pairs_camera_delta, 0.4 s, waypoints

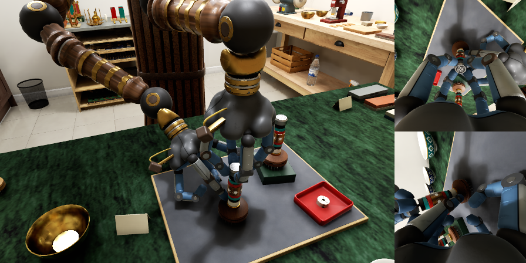R 63 151 611, 60 79 -13, 15 5 99, 15, tips 0 0 179, 35 0 132, 0 34 132, -34 0 132. L 83 77 534, 3 84 54, -99 9 -8, 26, tips 0 23 177, 22 0 178, 0 -22 178, -23 0 178. Base. Camera 527, -3 -83 -55

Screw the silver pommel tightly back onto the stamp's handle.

R: position x=+0 y=+4 z=+2 rotation rx=+0.4 ry=-0.1 rz=+0.2 grip=-1 thumb thumb_x=+0 thumb_y=+0 thumb_z=-1 index index_x=+0 index_y=+0 index_z=+0 middle middle_x=+0 middle_y=+0 middle_z=+0 ring ring_x=+0 ring_y=+0 ring_z=+0 | L: position x=+0 y=+2 z=+1 rotation rx=+1.4 ry=+37.4 rz=+24.6 grip=-15 thumb thumb_x=+0 thumb_y=-13 thumb_z=-7 index index_x=-19 index_y=+1 index_z=-11 middle middle_x=-1 middle_y=+20 middle_z=-11 ring ring_x=+20 ring_y=+0 ring_z=-11 | base forward=+0 left=+0 turn_left=+0.0
